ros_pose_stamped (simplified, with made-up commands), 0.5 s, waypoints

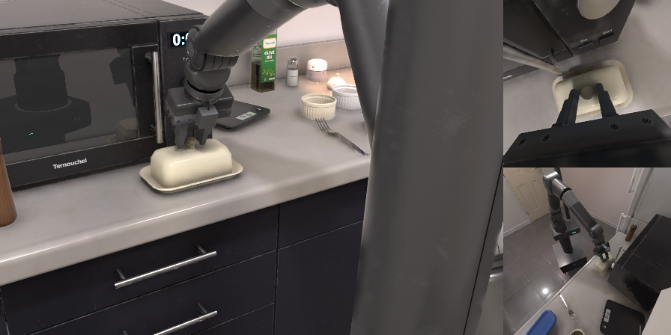R 731 184 80, 45 14 -88, 31 -95 0, 35. Camera -252 258 471, 89 -17 -42, -18 -98 2
pose: {position: {x: 0.7311, y: 0.1844, z: 0.0799}, orientation: {x: -0.958, y: -0.151, z: -0.240, w: 0.038}}
gripper: {position: 0.0354}

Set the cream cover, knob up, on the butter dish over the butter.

pose: {position: {x: 0.7178, y: 0.1797, z: 0.1046}, orientation: {x: -0.958, y: -0.154, z: -0.239, w: 0.038}}
gripper: {position: 0.0772}
